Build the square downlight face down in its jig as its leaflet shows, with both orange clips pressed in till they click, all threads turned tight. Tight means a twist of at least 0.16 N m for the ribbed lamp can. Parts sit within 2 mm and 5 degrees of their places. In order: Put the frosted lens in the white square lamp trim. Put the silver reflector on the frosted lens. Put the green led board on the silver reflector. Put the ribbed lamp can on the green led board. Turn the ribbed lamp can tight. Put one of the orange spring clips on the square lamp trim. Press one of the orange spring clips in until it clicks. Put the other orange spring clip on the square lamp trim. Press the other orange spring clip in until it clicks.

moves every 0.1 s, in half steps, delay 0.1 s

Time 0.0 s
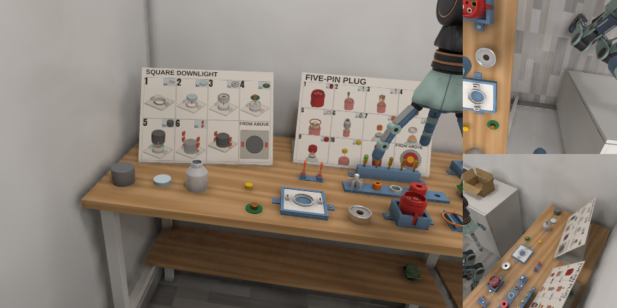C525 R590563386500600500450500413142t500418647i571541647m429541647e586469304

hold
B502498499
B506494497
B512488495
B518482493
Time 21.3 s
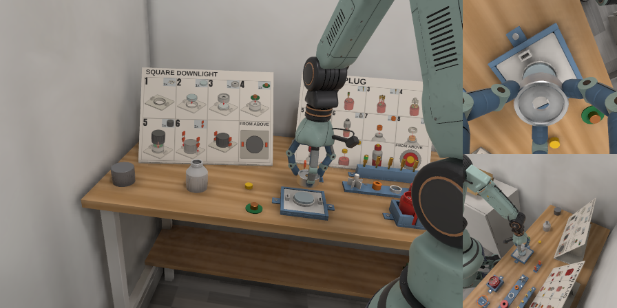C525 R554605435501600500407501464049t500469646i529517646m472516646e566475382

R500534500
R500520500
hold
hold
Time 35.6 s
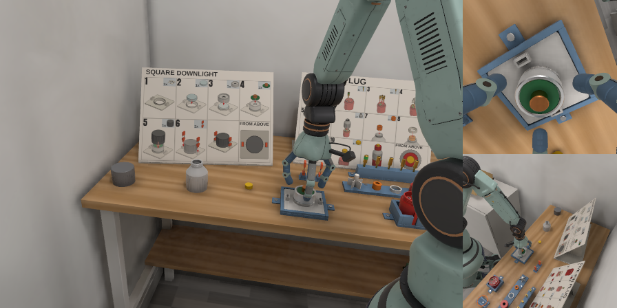C525 R554611436500600500407500464076t500454646i539523646m460523646e564477386

R500494500
R500490500
R500486500
R500482500
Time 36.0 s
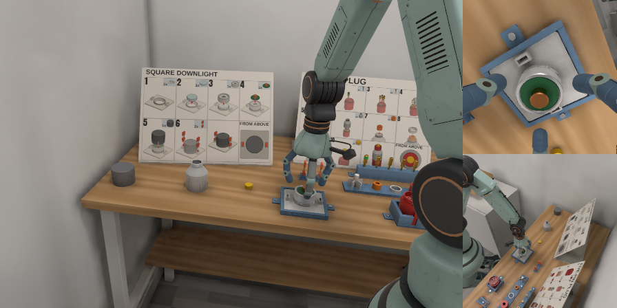C525 R554609436500600500407500464076t500454646i539523646m460523646e565476384

R498466500
R494448501500502500500
R471440502500506500500
R440440503500510500500
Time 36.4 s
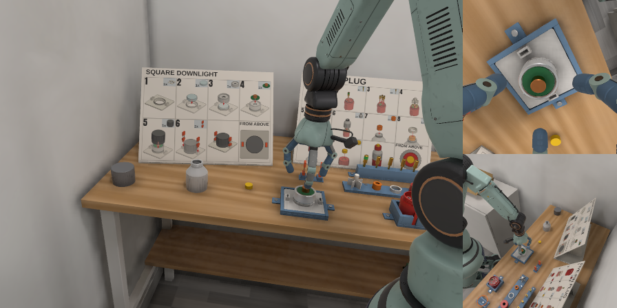C525 R552599436500600500406500466076t500454646i539523646m460523646e567473377

R415458503498512500500
R401480504498514500500
R394496506500514502500
R392500506500514502500
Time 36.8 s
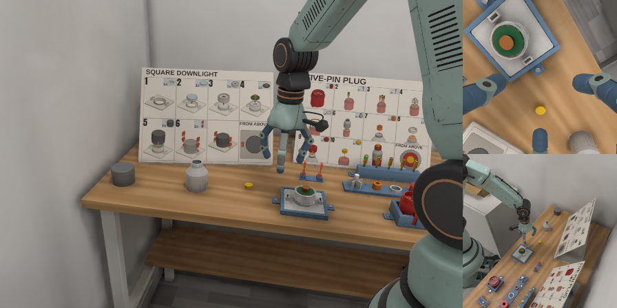C525 R531593437500600500403500476076t500454646i539523646m460523646e562474377

R394500504500514502500
R394502504500514502500
R392502506500514502500
R394500504500514500500
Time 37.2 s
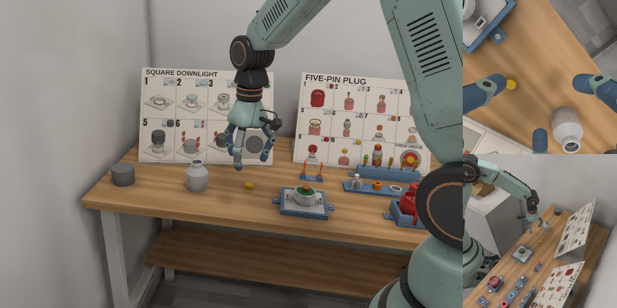C525 R508593437500600500401500486076t500454646i539523646m460523646e552480382

R396500505500512500500
R394502504502512502500
R394502504502514502500
R396500505500514502500
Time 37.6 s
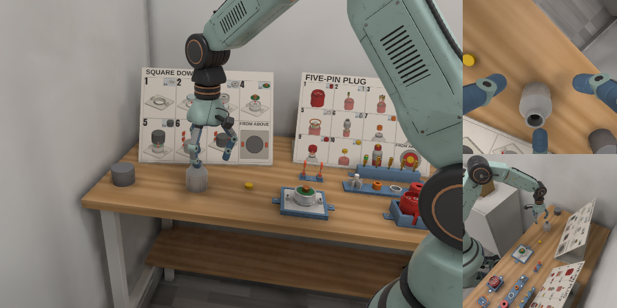C525 R485593438501600500400501496076t500454646i539523646m460523646e540488387

R394500504500514502500
R392500504500514502500
R394502504500512502500
R396502507502512502500
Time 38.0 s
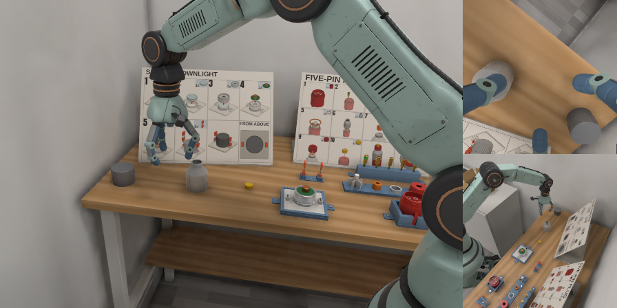C525 R462593439500600499400501507076t500454646i539523646m460523646e527501391

R402506506502512502500
R413512505502510502500
R437522504500506502500
R460530503
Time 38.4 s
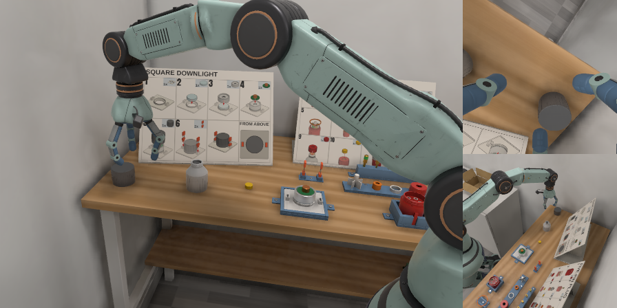C525 R443596439500600500401500514076t500454646i539523646m460523646e516520393

R481528502
R494520501502500500500
hold
hold
